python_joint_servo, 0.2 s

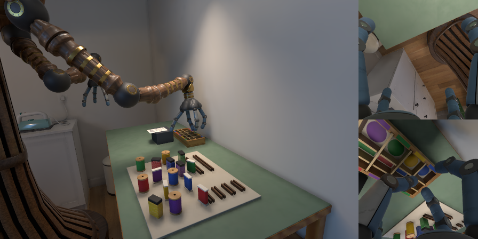R joints 40 41 -50 73 20 -103 119, 747 -442 94, -3 -19 -98, -40 -90 19, 17, tips 0 -15 179, 55 0 179, 0 22 179, -140 0 161. L joints -85 57 95 137 -63 -110 41, 447 139 252, 0 0 -100, 0 -100 0, 195, tips 0 110 179, 110 0 179, 0 -110 179, -110 0 179. Torso joints 457. Base. Camera -55 -1157 409, 67 70 -24, 71 -70 -5
right.servo_j([0.705, 0.720, -0.875, 1.268, 0.350, -1.803, 2.083])
right.gripper.move(0.017)
right.move_thumb(0.000, -0.015, 0.179)
right.move_index(0.055, 0.000, 0.179)
right.move_middle(0.000, 0.022, 0.179)
right.move_ring(-0.140, 0.000, 0.161)
left.servo_j([-1.483, 1.003, 1.653, 2.389, -1.108, -1.922, 0.724])
left.gripper.move(0.195)
left.move_thumb(0.000, 0.110, 0.179)
left.move_index(0.110, 0.000, 0.179)
left.move_middle(0.000, -0.110, 0.179)
left.move_ring(-0.110, 0.000, 0.179)
torso.move(0.457)
base.move(0.000, 0.000, 0.000)

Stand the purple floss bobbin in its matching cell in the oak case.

right.servo_j([0.785, 0.674, -0.861, 1.390, 0.364, -1.875, 2.034])
right.move_ring(-0.139, 0.000, 0.161)
left.servo_j([-1.484, 1.003, 1.653, 2.390, -1.108, -1.921, 0.725])
